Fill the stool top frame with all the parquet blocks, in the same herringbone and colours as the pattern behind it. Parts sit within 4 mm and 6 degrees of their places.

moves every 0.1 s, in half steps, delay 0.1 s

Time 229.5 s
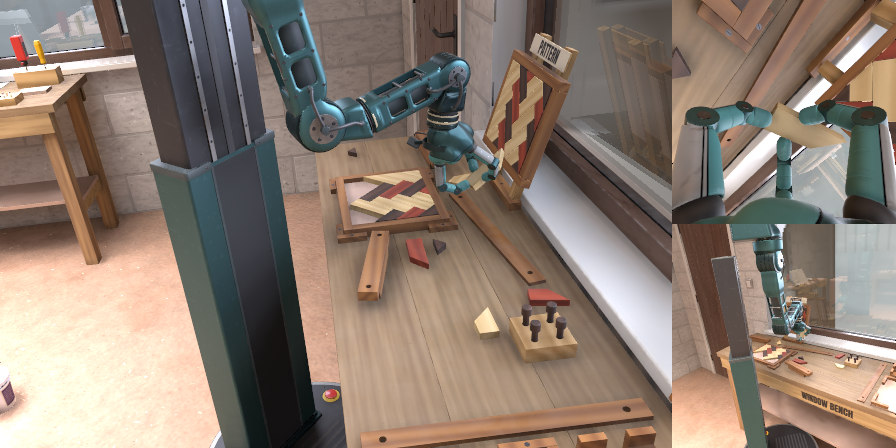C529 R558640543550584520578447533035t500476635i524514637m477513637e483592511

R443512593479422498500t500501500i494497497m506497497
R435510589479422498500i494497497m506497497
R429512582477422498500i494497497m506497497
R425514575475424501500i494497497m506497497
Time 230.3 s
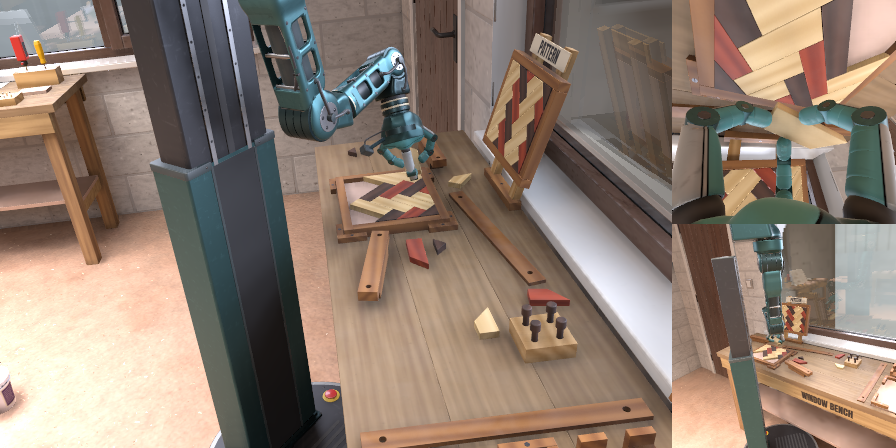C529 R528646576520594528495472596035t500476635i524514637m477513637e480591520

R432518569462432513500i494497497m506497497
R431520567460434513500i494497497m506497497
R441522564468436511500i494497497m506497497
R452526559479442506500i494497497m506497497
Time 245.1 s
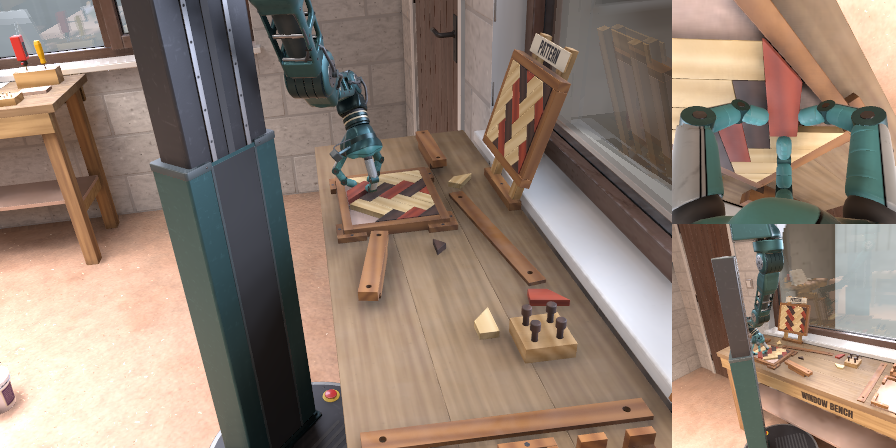C529 R502664592501600502465499594035t500472636i523513636m480512636e481581549

R500504500499500496500
R498506501499500496500
R498506501t500503499i496497498m501499499
R498506501501500498500
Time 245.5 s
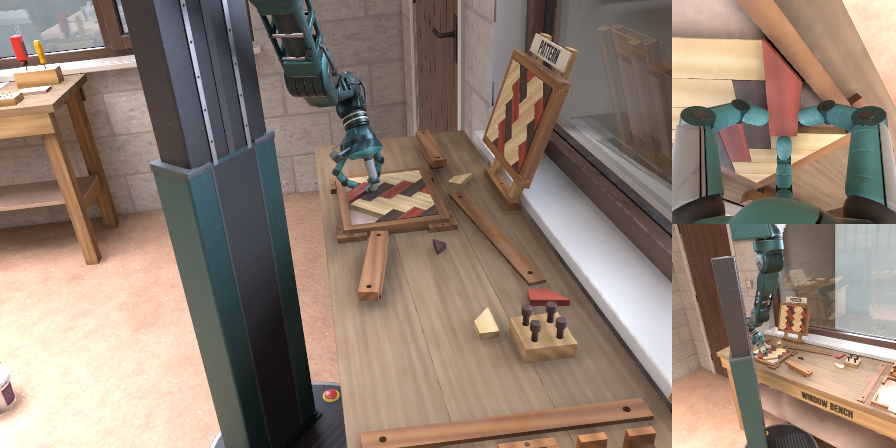C529 R503665592503600501465500594035t500472636i523513636m480512636e480580550

hold
R502502499
hold
hold
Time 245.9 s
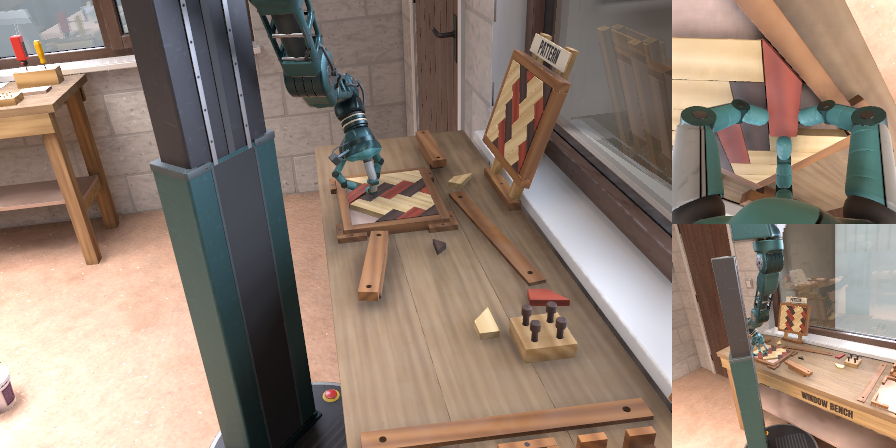C529 R503666593504600502465500594035t500472636i523513636m480512635e480580550

Rt500502499i497498499
Rt500501500i499499500m501500500
Rt500499500i501500500m499500500
Rt500498500i501501500m499501500
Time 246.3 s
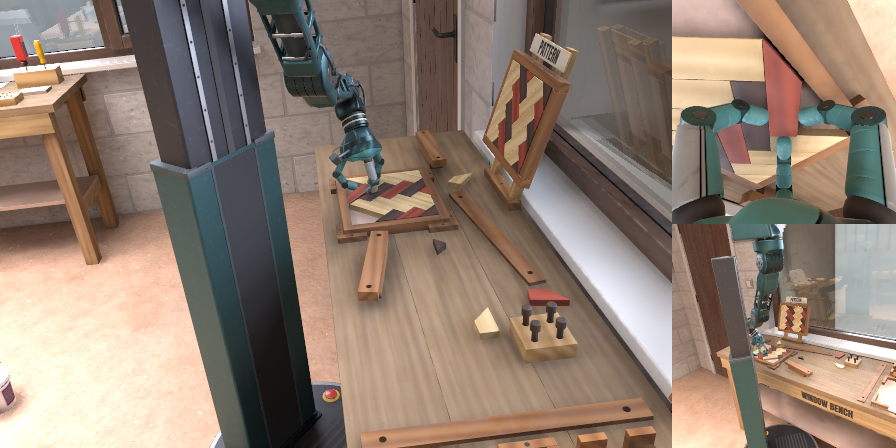C529 R503666593504600502465500594035t500472637i523513637m480512635e480580550

Rt500497500i502501500m498501500
Rt500495501i505503501m493504501
Ri504502500
Rm494503501
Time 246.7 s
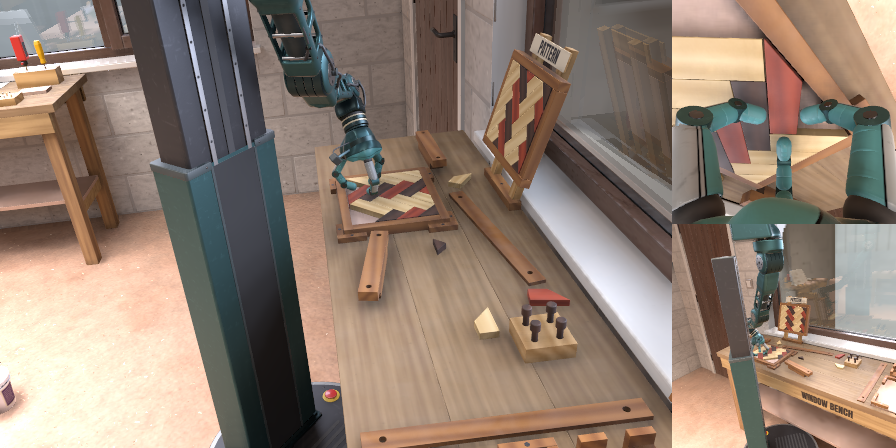C529 R503666593504600502465500594043t500469637i526515637m476514636e480580550

hold
hold
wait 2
R501492498
R505480495
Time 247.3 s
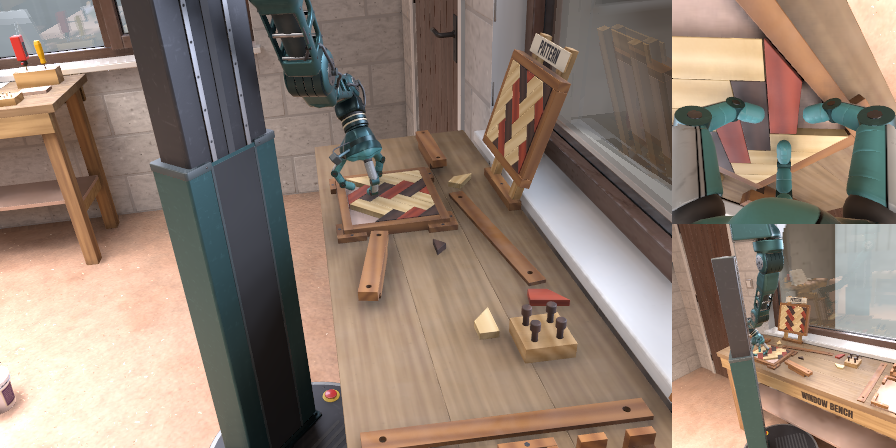C529 R503665593504600502465500594049t500467637i528516637m472516637e480580550

R509468489
R517462479504496499500t500500501i501501502m499501502
R535458461510492497500
R551456444515488494500
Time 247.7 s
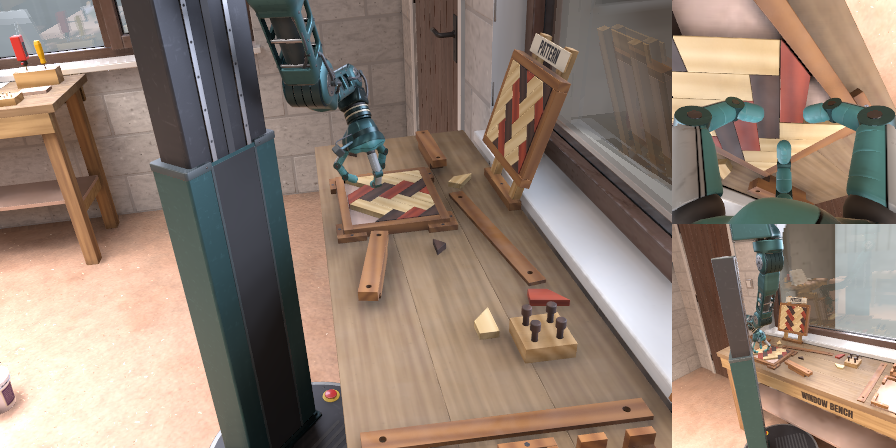C529 R506659590505600504463498593050t500466638i529517638m471517638e480583544

R562458425511490495500
R567464413505492495500
R573470411495498497500
R578476414490502501500
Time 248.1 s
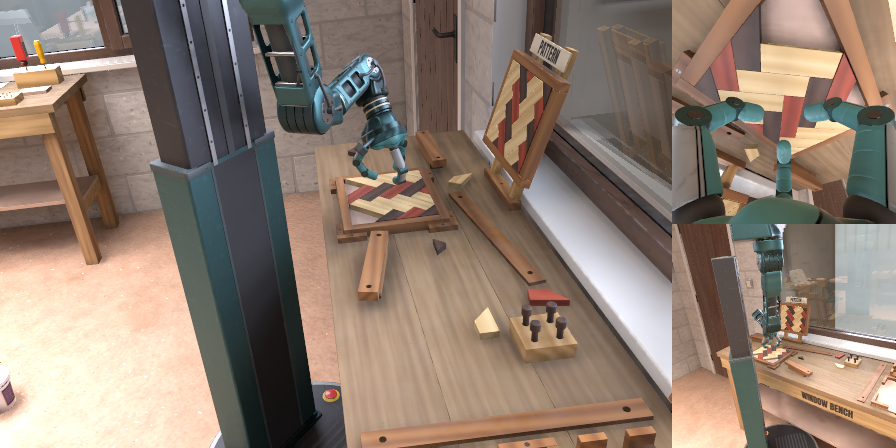C529 R519650574507599510457494590051t500466638i529517639m471517638e479590526

R577480412488506503500
R573484405489506505500
R568488400491506505500
R562492395493504504500
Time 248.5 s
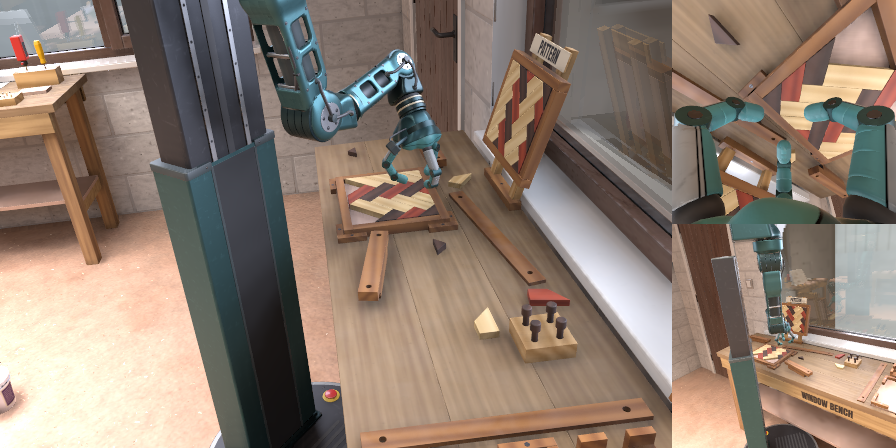C529 R534646555504600503461499592051t500466638i529517639m471517638e481591520

R553496392497502503500
R548498389
R541500387498498501500
R537502386
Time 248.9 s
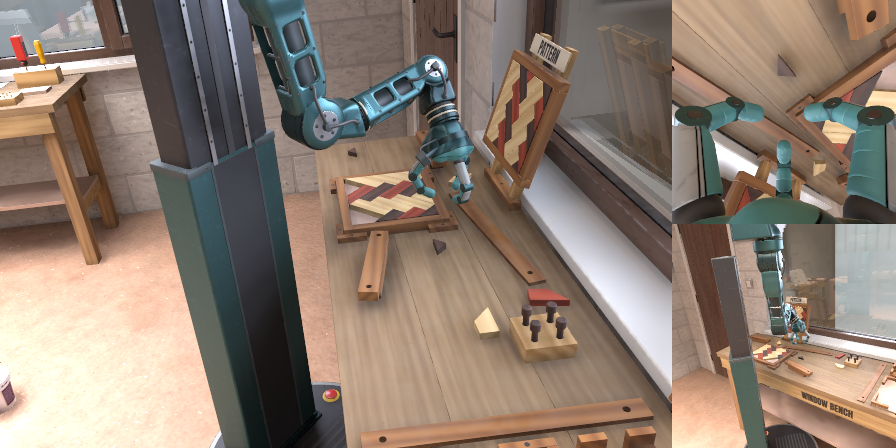C529 R545645532501600502462499592051t500466638i529517639m471517638e482592514

R544506388
R555510393498498499500
R563514397
R566516401498498501500
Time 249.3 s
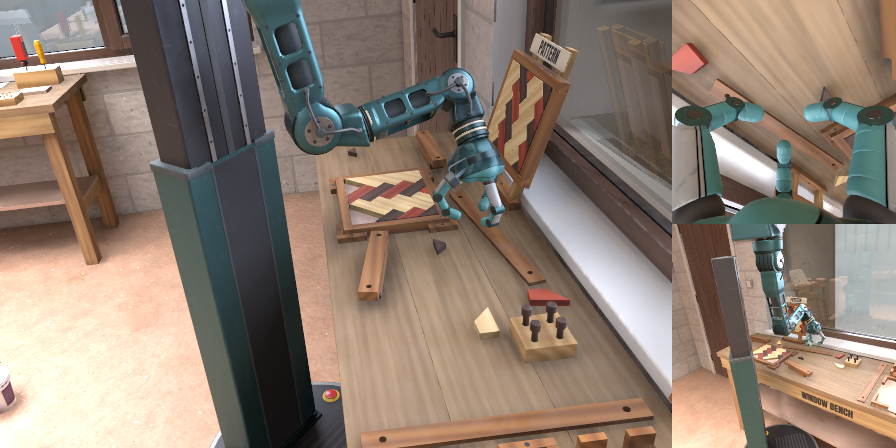C529 R555647509501600501460500592051t500466638i529517639m471517638e482592510

R566522401
R564528403
R556536412
R548540426498498499500
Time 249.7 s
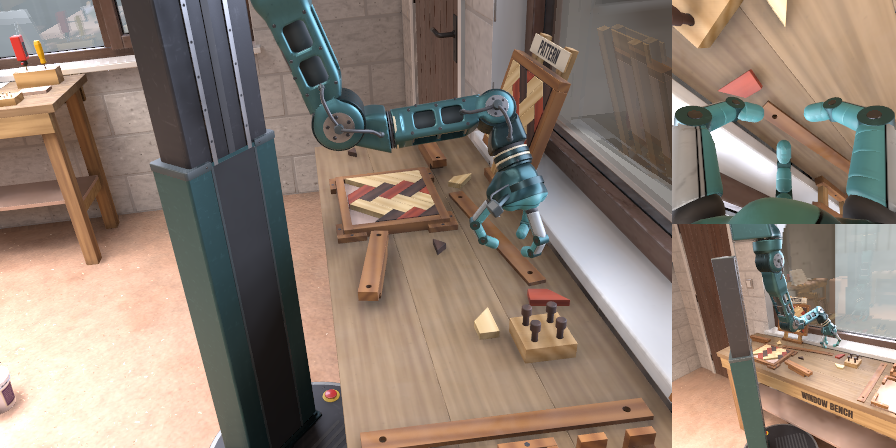C529 R568652488500600500460499592051t500466638i529517639m471517638e493590506

R535542449
R522540469
R513532486
R505520496
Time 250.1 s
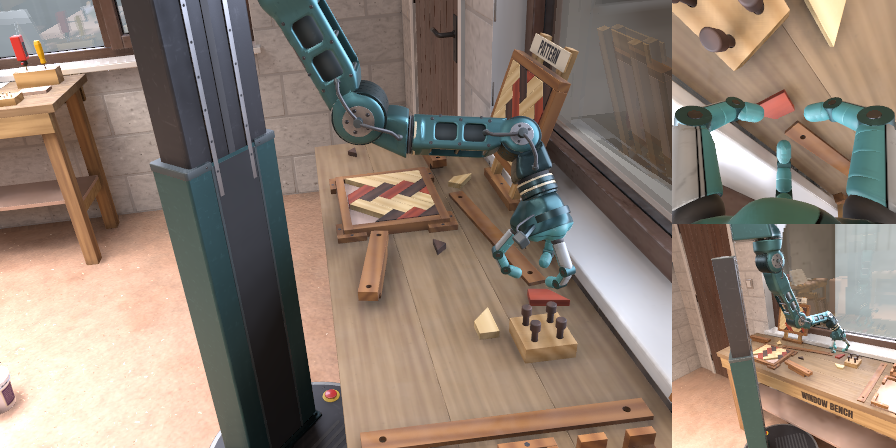C529 R574660478499600500459500591051t500466638i529517639m471517638e503586502

hold
hold
R500500500
hold
hold
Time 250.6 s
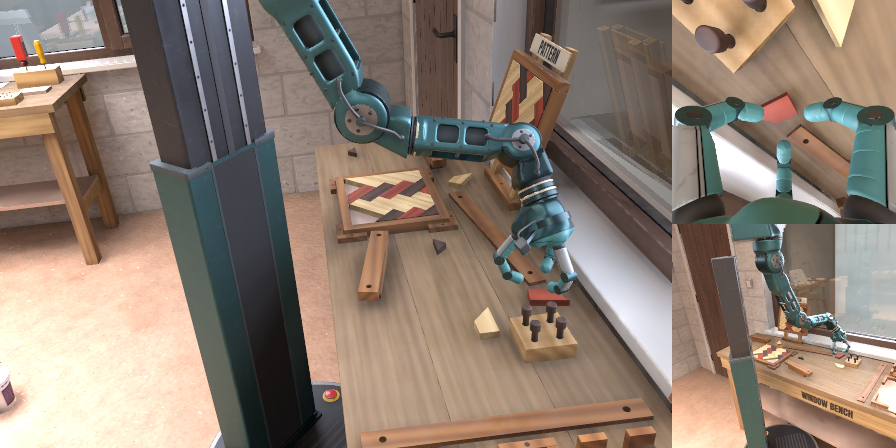C529 R575662478500600499459501591051t500466638i529517639m471517638e504586502

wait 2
R500508500
R501516498500502500500
R503526497500504500500
R503530497
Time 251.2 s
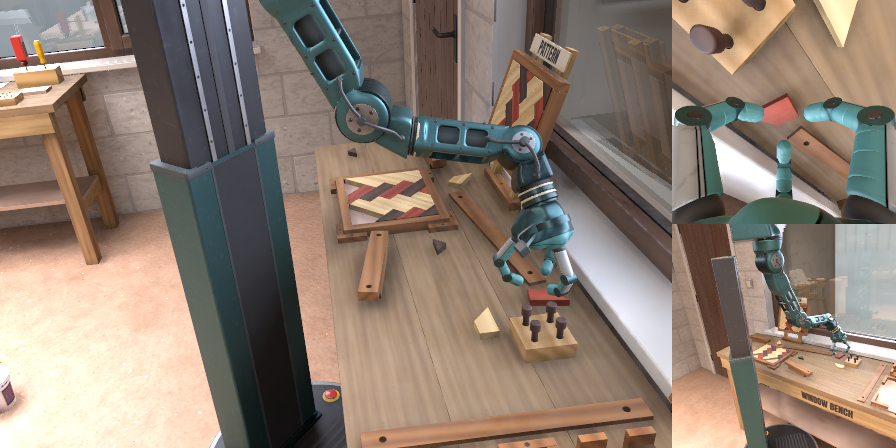C529 R575663478500600499459501591051t500466638i529517639m471517638e505585502

R501528498
R498522499
R500514500
Rt500503498i498499498m502499498
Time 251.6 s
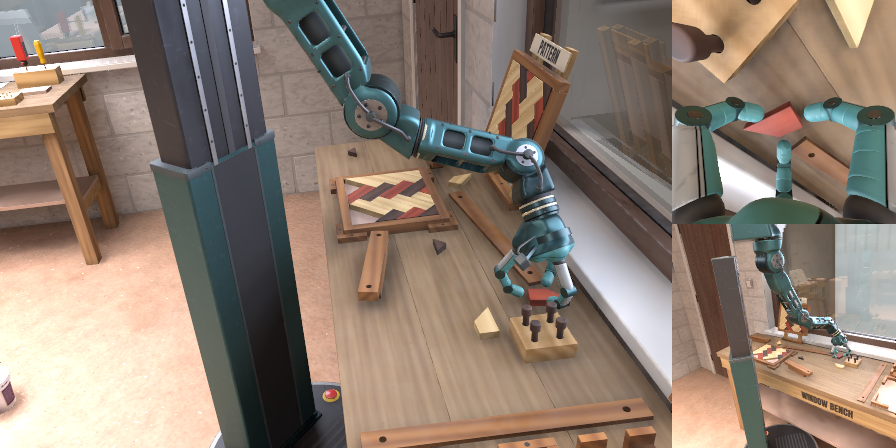C529 R575669477500600499461501592051t500466638i529517639m471517638e508584501

R500502500t500505498i496498498m504497498
hold
Ri497498499m504498499
Ri495497500m505497500
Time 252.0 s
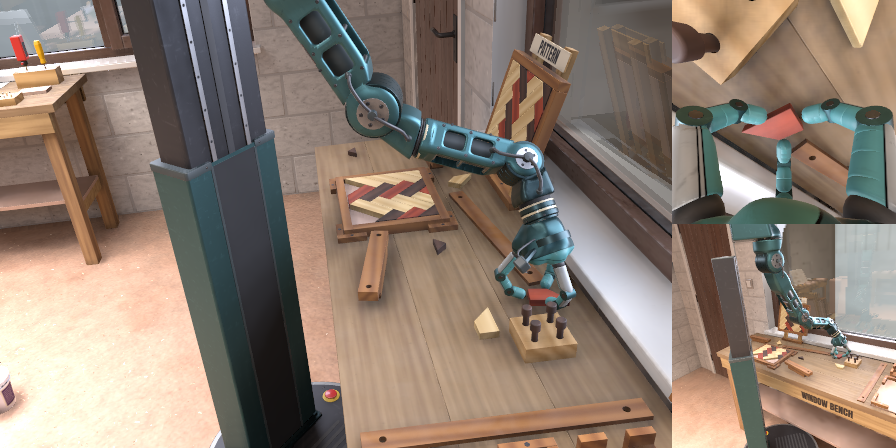C529 R575670477500600499461501592043t500471637i526515637m474515637e509583501

Ri495497500
Rt500503500i495497500m504497500
Rt500501500i495497500m501500500
Ri495497500
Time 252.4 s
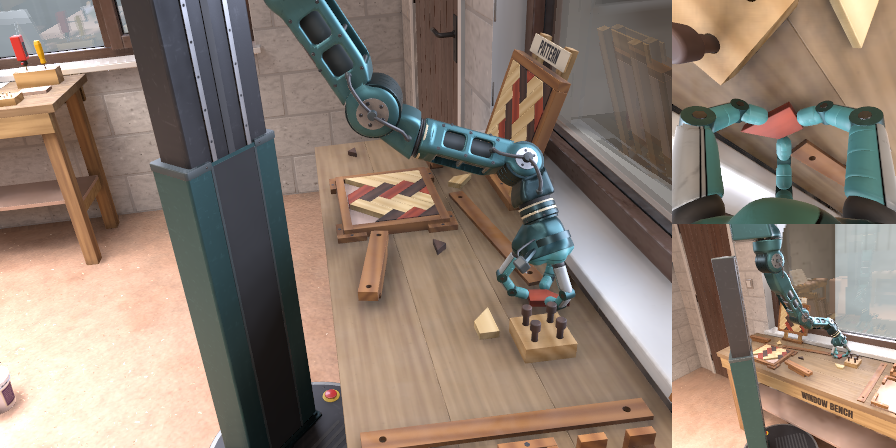C529 R575670477500600499461501592036t500471637i521512637m478513637e509583501

Rt500501499i498499499m503499499
Rt500503499i498499498m504497498
Ri500500498
R500498500
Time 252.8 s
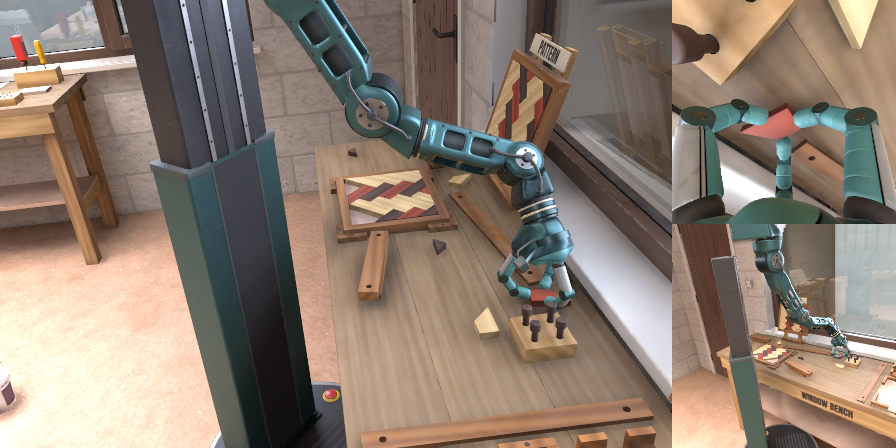C529 R575670477500600499461501592034t500472637i518511636m477513637e509583501

R501490502500502500500
R497476505500504500500i499500500
R489458513500510500500
R478444525500518500500
